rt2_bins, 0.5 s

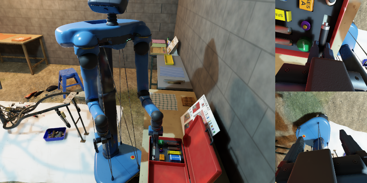R 299 -285 94, 0 0 -100, -34 -94 0, 94. L 467 18 78, 0 1 -100, -71 -71 0, 17. Base. Camera 1003 -642 980, -64 58 -51, 66 75 2

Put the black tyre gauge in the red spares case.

0 128 128 128 128 128 128 0 130 122 104 128 127 124 230 128 128 128
